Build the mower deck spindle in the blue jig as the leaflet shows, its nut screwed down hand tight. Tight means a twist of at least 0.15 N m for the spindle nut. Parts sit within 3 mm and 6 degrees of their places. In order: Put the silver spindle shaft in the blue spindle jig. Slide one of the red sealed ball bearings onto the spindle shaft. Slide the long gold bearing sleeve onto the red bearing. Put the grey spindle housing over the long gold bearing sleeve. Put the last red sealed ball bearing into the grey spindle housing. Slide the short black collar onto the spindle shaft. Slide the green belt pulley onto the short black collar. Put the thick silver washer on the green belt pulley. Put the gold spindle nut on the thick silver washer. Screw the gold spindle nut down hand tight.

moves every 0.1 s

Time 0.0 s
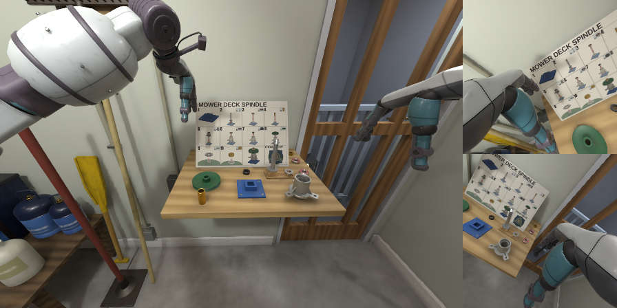C528 R589539330500600501497499600119t521486652i530630654m506630655e666547244 L463532387500600499503499400119t522514652i530370654m506370654e378529303

hold
Ri499500500m500498500
Ri497500500m500476498
Ri494500500m501446482
Ri493500499m502433454
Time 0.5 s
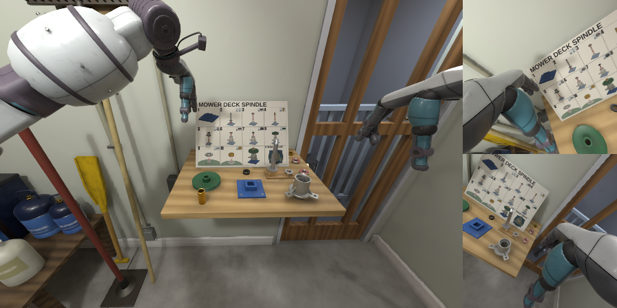C528 R589539330500600501497499600110t521486652i527630653m506604651e666547244 L463532387500600499503499400119t522514652i530370654m506370654e378529303

Rm502450448
Rm502478462
hold
Rm501498492
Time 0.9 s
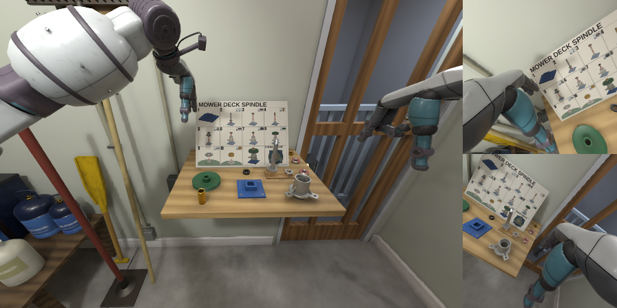C528 R589539330500600501497499600084t521486652i522625654m508555598e666547244 L463532387500600499503499400119t522514652i530370654m506370654e378529304

Ri499499500m500500494
R497501503500499500500t500503501i499496500
R493501507500497500500t500507501i500493500
R485503517500494500500t500510501i500493499
